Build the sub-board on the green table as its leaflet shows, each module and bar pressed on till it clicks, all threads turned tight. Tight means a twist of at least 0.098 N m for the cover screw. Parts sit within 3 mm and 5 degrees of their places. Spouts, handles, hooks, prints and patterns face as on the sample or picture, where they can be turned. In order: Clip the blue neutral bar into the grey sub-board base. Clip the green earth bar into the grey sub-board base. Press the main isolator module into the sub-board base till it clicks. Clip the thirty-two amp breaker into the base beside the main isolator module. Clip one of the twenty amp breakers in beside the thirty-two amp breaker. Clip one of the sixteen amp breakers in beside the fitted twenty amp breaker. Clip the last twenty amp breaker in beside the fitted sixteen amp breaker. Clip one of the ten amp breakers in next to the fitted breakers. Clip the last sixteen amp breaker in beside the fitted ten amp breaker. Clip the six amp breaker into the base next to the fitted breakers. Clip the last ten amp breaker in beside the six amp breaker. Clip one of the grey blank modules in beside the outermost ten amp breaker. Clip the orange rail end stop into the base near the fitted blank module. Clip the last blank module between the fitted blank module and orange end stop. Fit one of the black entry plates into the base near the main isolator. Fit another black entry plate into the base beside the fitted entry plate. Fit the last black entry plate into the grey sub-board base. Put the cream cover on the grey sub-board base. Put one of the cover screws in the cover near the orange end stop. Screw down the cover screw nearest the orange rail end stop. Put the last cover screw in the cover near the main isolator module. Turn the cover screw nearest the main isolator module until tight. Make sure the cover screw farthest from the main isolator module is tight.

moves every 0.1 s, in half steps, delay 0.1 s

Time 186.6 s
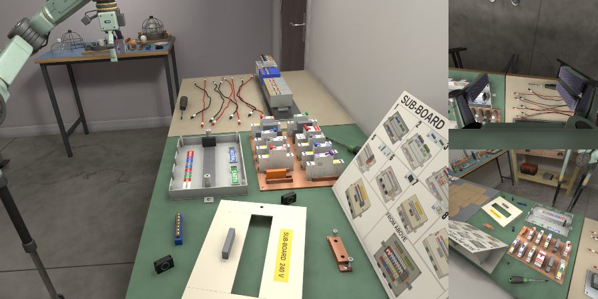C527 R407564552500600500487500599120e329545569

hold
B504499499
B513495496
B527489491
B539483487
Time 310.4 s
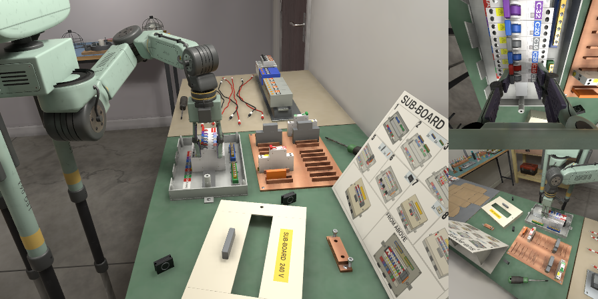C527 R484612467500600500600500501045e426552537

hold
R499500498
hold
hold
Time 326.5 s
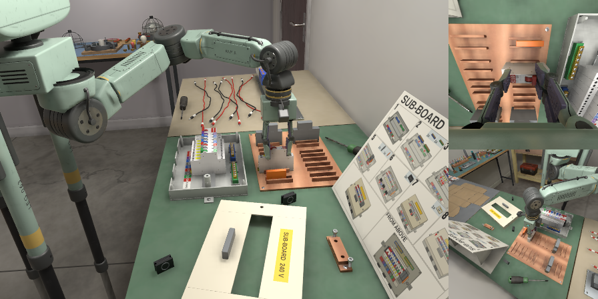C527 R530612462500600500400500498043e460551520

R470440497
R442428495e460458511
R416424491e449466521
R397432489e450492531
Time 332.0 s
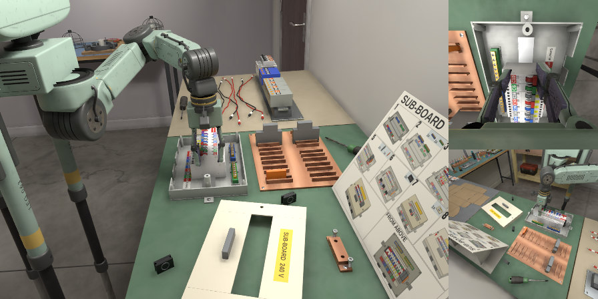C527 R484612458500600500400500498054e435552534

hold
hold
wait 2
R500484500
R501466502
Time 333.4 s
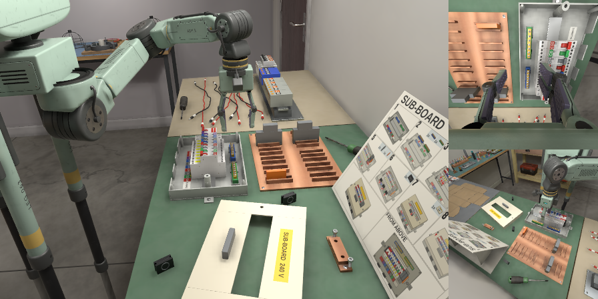C527 R509594474499600499400499498062e442548530

R609502567e551510477
R609504567e553508472
R612506567
R609510567
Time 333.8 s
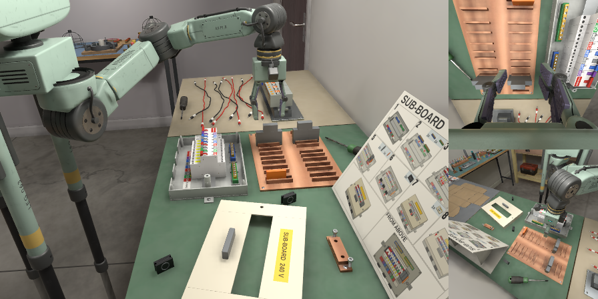C527 R532594488499600499400499498062e454551524

R603518564
R597526559
R572536543e548518464
R546542529e528516478
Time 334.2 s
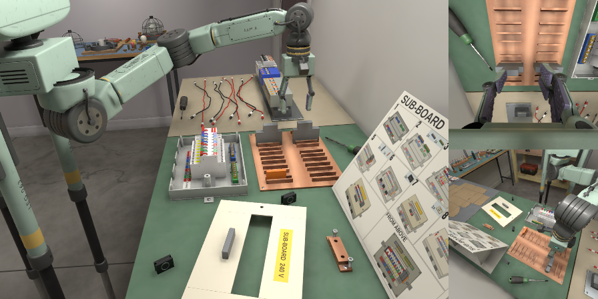C527 R552597500499600499400499498062e467555515

R523534514
R508520506
R503510500
hold
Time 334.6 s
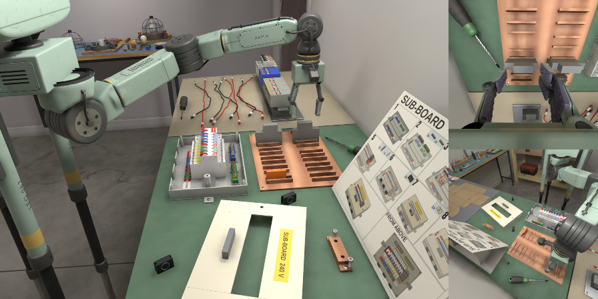C527 R557603503500600500400500498062e468557514

hold
hold
R497510500
R497520500
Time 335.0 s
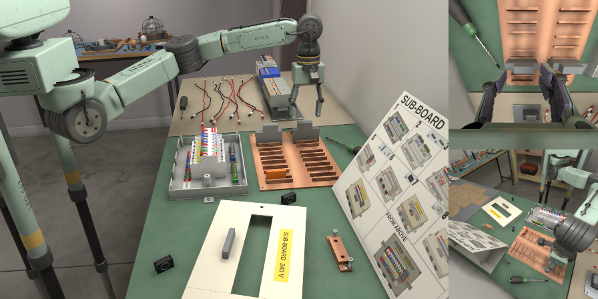C527 R557604503500600500400500498062e468557515

R497534500500502500500
R497540500
R498534501
R500520500
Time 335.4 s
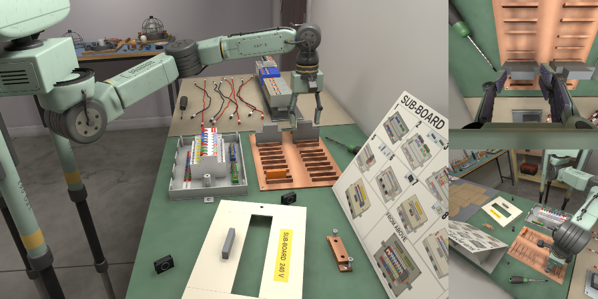C527 R556611503500600500400500499062e467561517

R500508500
hold
hold
R500500500500500500460
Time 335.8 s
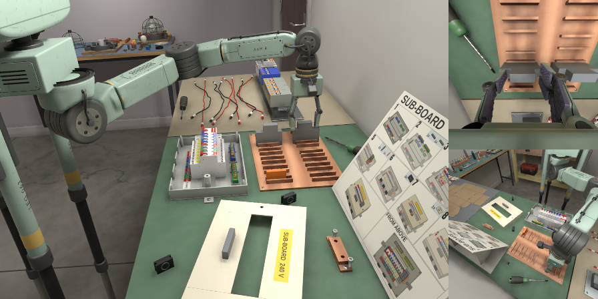C527 R556612503500600500400500499062e467562517

R502500499500500500460
R502500499500500500460
R500500500500500500460
R498500501500500500460
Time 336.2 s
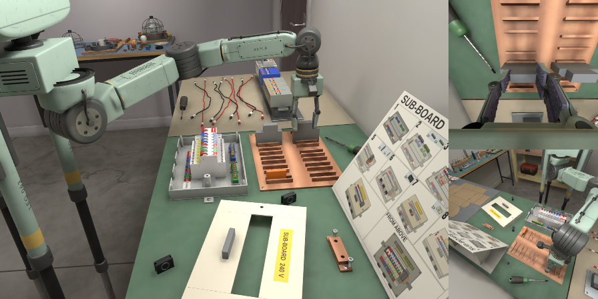C527 R556612503500600500400500499044e467562517

R500500500500500500490
R500500500500500500490
R500500500500500500490
hold
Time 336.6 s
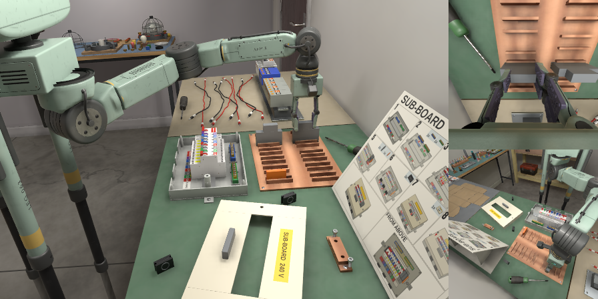C527 R556612503500600500400500499043e467562517

hold
hold
hold
R499484498
R496466495500504500500
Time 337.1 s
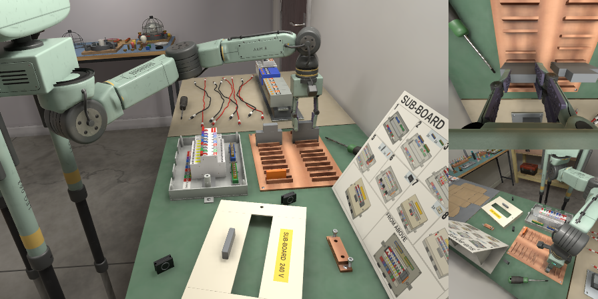C527 R556612503500600500400500499043e467562517

R485436489500520500500e493464498
R472418480500538500500e481452503
R450414467500560500500
R434424454500582500500
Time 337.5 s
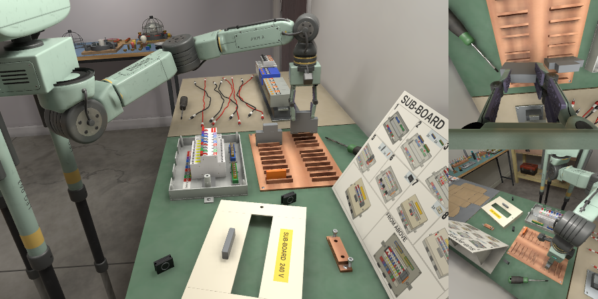C527 R552598500501600500402501518043e463553518

R426444448498592501500e457480527
R423460445500596503500e463486524
R421472446500598503500e467496523
R421480446500598503500e463490522
